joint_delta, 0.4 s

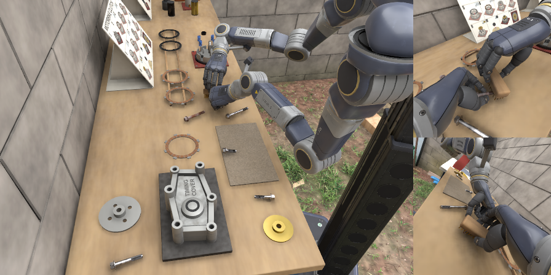R joints 46 43 -47 50 90 -100 -104, 474 -220 41, -4 42 -91, -7 90 42, 26, tips 15 24 124, 22 66 126, 4 65 126, -13 65 122, -27 62 110. L joints -64 20 19 76 -23 -53 64, 448 -180 14, 3 -45 -89, -100 -8 0, 0, tips 16 -35 124, 17 -56 126, 7 -44 67, -10 -42 59, -21 -40 54. Torso joints 672. Base. Camera 239 748 718, 20 -70 -68, -96 -28 1

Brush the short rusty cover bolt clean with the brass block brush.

R579431491609462468524485t501531489i499483494m500491497r501495498 L502502500494500503499499t500495499i500504499m500500499r500500499l500499499 B500500500
